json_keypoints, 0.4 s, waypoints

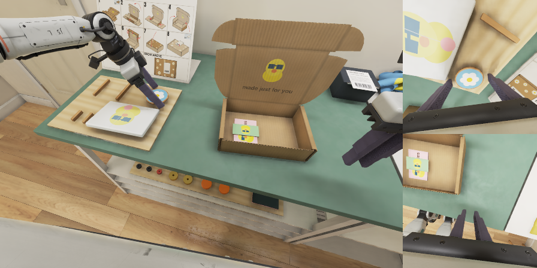R 386 -303 893, -1 0 -100, 1 -100 0, 24. L 620 256 813, 18 -33 -93, 87 49 0, 108. Base. Head 9 53. Camera 144 12 1233, 60 10 -79, 16 -99 0
{"right": {"points": [387.0, -302.7, 1012.8, 385.4, -280.9, 892.8, 386.1, -324.6, 892.8]}, "left": {"points": [597.7, 296.0, 924.1, 675.5, 287.2, 812.9, 563.7, 225.1, 813.2]}, "base": [0.0, 0.0, 0.000], "head": [0.159, 0.917]}

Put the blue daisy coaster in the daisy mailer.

{"right": {"points": [387.1, -302.8, 1012.7, 385.4, -280.7, 892.7, 386.1, -324.9, 892.7]}, "left": {"points": [597.7, 295.7, 924.3, 663.7, 280.4, 813.2, 575.5, 231.4, 813.3]}, "base": [0.0, -0.1, 0.000]}
